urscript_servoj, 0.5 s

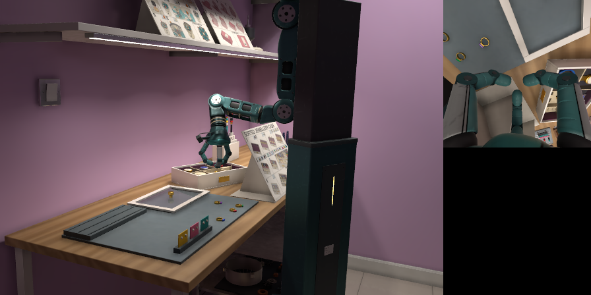R joints -40 -7 108 35 -111 74, 235 196 129, 10 0 -100, 91 -42 9, 24, tips 0 -20 136, 17 10 136, -18 10 136. Torso joints 840. Base. Camera -1090 1134 489, 80 -58 -17, -58 -81 2
servoj([-0.7038, -0.1220, 1.8769, 0.6059, -1.9381, 1.2874])
rq_move(214)
set_thumb([0.000, -0.020, 0.136])
set_index([0.017, 0.010, 0.136])
set_middle([-0.018, 0.010, 0.136])
set_torso([0.840])
set_base([0.000, 0.000, 0.0000])

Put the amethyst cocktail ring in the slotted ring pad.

servoj([-1.1071, -0.2102, 1.9469, 0.3131, -1.9326, 0.8836])
rq_move(213)
set_thumb([0.000, -0.020, 0.137])
set_index([0.018, 0.010, 0.137])
set_base([0.000, 0.000, -0.0002])
